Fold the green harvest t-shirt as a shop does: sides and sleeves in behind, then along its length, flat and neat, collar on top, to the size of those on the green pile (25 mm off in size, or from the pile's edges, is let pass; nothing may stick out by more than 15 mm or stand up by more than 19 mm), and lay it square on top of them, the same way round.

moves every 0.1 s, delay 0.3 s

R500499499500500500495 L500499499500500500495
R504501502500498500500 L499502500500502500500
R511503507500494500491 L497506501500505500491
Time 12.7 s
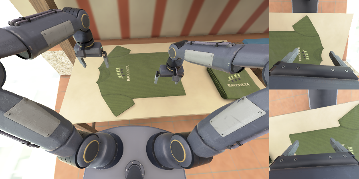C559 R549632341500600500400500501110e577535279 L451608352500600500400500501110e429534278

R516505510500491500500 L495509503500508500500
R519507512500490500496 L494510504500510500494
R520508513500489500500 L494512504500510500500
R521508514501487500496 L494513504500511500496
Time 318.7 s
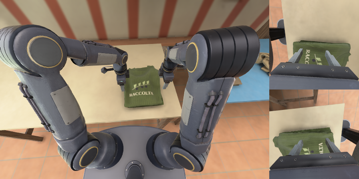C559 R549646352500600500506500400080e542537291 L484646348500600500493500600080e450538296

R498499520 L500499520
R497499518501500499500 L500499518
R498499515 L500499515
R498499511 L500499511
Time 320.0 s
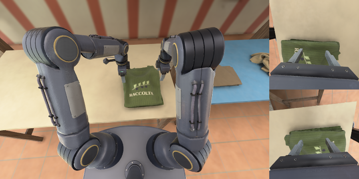C559 R547646367501600500506500400080e539544302 L484646364499600500493500600080e453545306

R503504522 L495503522
R504504524500500501500 L494504523501500499500
R504504524e500519520 L494504524
R504504524 L495504524
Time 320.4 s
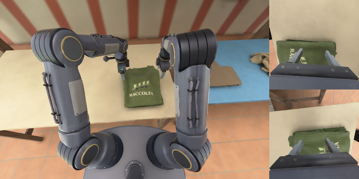C559 R548647374501600500506500400080e539547307 L483647370499600499494501600080e454548310

R503504523 L495504522
R503503521 L495503520
R503502517 L495502516
R502502513 L497502512
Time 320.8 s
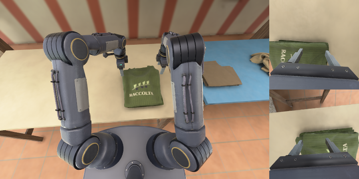C559 R550649386500600500506500400080e540557317 L480649382500600500494500600080e454555318

R501501506 L499501506
hold
hold
hold
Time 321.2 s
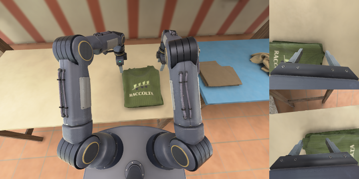C559 R551650393500600500506500400080e541561321 L479651388500600500494500600080e454559321

hold
R500499499500504500464 L500499499500496500464
R500499499499507501500 L500499499500493500500
R500499498499509501500 L500499499500491500500
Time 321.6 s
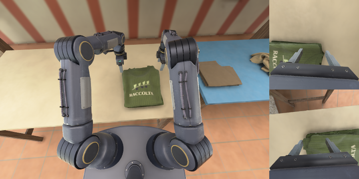C559 R551651393500600500506500400080e541562321 L479651389500600500494500600080e455559321

R500499498499511501500 L499499499500489500500
R500499498500512501500 L500499498500488500500
R501499498499513502500 L500500498500487500500
R500499498499513502500 L500500498500487500500
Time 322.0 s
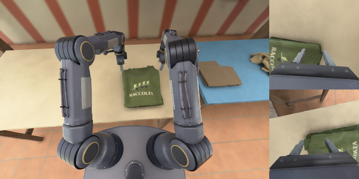C559 R551650393498600499493499400061e541562321 L478650389500600500481500598047e455559321

R500500498499514501500 L500500499500486500500
R500499497499515501500 L501499498500485500500
R500499497499516502500e497503502 L500499498500484500500
R500499498499517502500 L500500498500483500500
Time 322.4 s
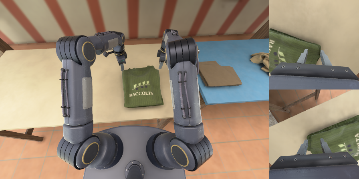C559 R551651393496600498473497404044e541563322 L479651389500600500461500592044e457559321

R500500498499517502500 L500500498500483500500
R500499498499517502500 L500500498500483500500e509500499
R500499497499517502500 L501500498500482500500
R500499497498517502500 L501501498500483500500
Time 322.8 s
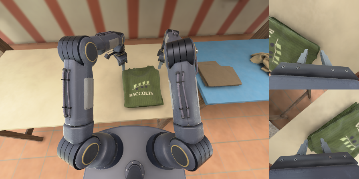C559 R551651392493600498452495412044e540563322 L479651389500600500442500581044e458558320

R500499498498518502500 L500501498500483500500
R500499498499518502500 L500500498500482500500
R499499497499517502500 L500500498501483500500
R499500498498516502500 L500501498501483500500
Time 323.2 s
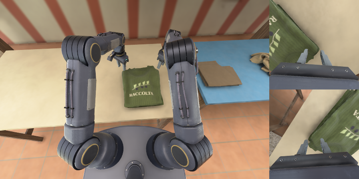C559 R551650392489599498428490431044e540563322 L479652388500600500420500560044e462558319

R499501498498515503500e498505503 L500502499500484500500
R499503498497515503500 L501504499500485500500
R499504497497514503500 L501506498500486500500
R499506497497513503500 L501508497500487500500
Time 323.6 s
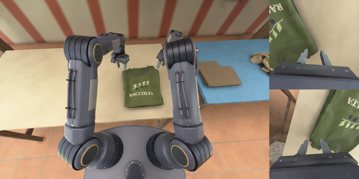C559 R551651391485599498415487449044e540563321 L479652388500600501409500540044e463558319

R499507498498512503500 L501509498500487500500
R499507498498512503500 L501509498500488500500
R499507498497512503500 L501509498500489500500
R499507498498510502500 L500508499500489500500
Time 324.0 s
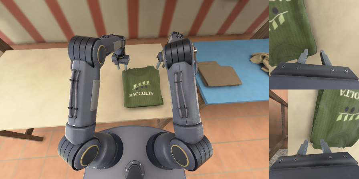C559 R550653390480598498407481468044e540564322 L479655387500600500402500520044e466558319

R500507498498509502500 L500508499500490500500
R499505498498509502500 L500507498500491500500
R499504498499507501500 L501506498500493500500
R499502499500504501500 L501503499500496500500
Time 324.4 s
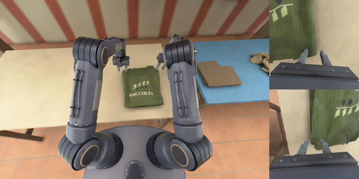C559 R550657390476597498404476485044e541566324 L480659387500600500400500503044e468560320

R500500499
hold
hold
hold
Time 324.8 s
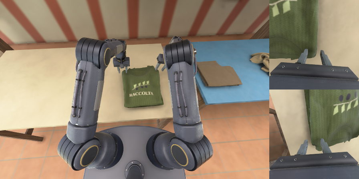C559 R550658390474597499404474494044e541566324 L480662387500600500400500494044e469562321

hold
hold
L499498498
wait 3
R499502499 L500502499501500498500
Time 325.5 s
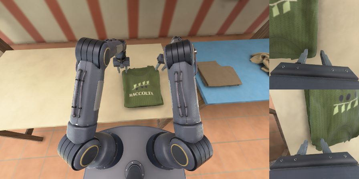C559 R550658390474597499404474494044e541566324 L480661387500600500400500494044e469561321

R499504498 L500504499501500497500
R498507498 L500505498500500496500
R498508498 L501506498500500495500
R498508498 L500507499501500494500
R498509498 L500507499501500494500
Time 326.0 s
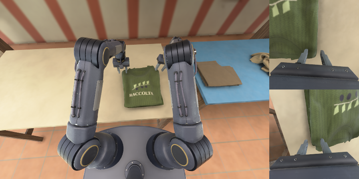C559 R550660390474597499404474494044e541567325 L480663387503600500400503494044e467561321

R498509498 L500507498501500494500
R499508498e496508504 L501507498500500495500
R499507498e496507504 L501506498500500496500
R498505499 L500504499500500497500
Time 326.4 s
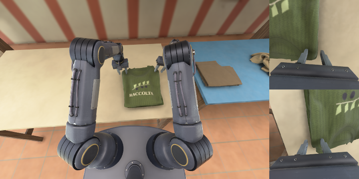C559 R549664389474597499404474494044e541569326 L480666386511599501401511494044e462562322

R499502499 L500502499
L500500499500500499500
hold
L500499499
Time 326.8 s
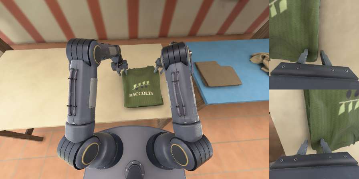C559 R548667389474597499404474494044e540570326 L481669386517599501402517494044e460563324

hold
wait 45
R500499499499500500495 L500499498501500500495
hold
L501500499
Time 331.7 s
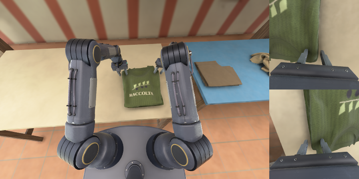C559 R548667389474597499404474494044e540570326 L481669386518598501402518494044e460563324

R500499499
L501499499500500500496
R499499499501501500495 L500499499500500500495
hold
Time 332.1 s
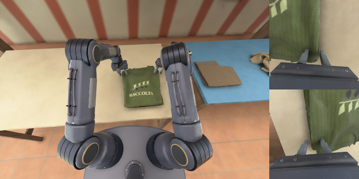C559 R548667389474597498404474494039e540571326 L481669386518598502402518494039e460563324

R500499499500500500500
hold
R500499499500500500495 L500499499500500500495
hold
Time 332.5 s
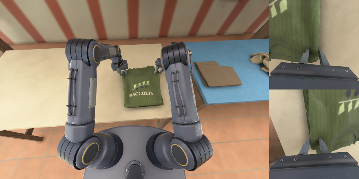C559 R548667389474597498404474495034e540570326 L481669386518598502402518494034e460563324

R499499498500500500495 L500499499500500500496
L501500499
R499499499 L501500499500500500497
hold
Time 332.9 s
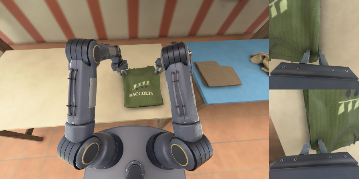C559 R548667389474597498404474495024e540570326 L481669386518598502402518494025e460563324

hold
hold
R500499499500500500496 L500499499500500500496
hold
hold
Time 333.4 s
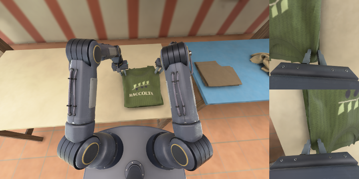C559 R548667389474597498404474495024e540570326 L481669386518598502402518494022e460563324

R499500499
R499500499500500500497
hold
hold
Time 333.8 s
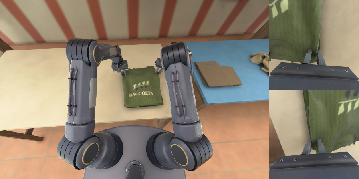C559 R548667389474597498404474495020e540570326 L481669386518598501402518494018e460563324

hold
R500499499500500499496 L500500499500500500496
hold
R499499499
hold
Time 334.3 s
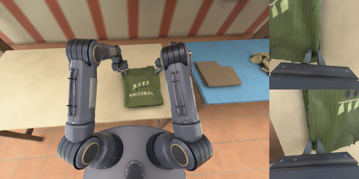C559 R548667389474597498404474495017e539570326 L481669386518598501402518494018e460563324

hold
hold
hold
hold
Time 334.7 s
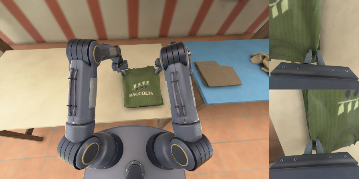C559 R547667389475597498403475495013e539570326 L482669386518598501402518494014e460563324

hold
hold
hold
hold
hold
R500499499
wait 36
R500499499500500500497 L500499499500500500496
R500499499500500500506
hold
hold
R500499499501500500506 L500500499500500500497
hold
R500499499500500500506 L499499499500500500497
L499499499
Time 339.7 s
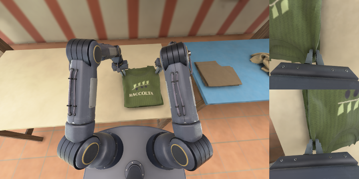C559 R547667389475597498403475495010e539570326 L482669386518598501402518494010e460563324

R500500499500500500506
hold
hold
L500499499501500501506
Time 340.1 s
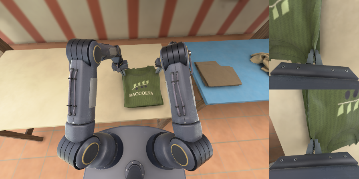C559 R547667389474597498403474495004e539570326 L482669386518598501402518494004e460563324

hold
L500499499500500500500
hold
hold
hold
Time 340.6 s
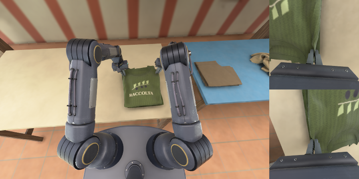C559 R547667389474597498403474495004e539570326 L482669386517598502402517494005e460563324

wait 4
R500497499 L499498499
R500495499 L499495499
R501493499500499501500 L499493499500500499500
R501493499 L500493499
R500493499 L499493499
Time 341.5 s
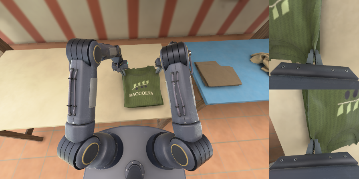C559 R547666389474597498403474495004e539570326 L482668386518598501402518494005e460563323

R500492499 L499492499500500499500
R500491499 L499491499
R500491499500500501500 L499491500500499499500
R500491499 L499491500500499499500
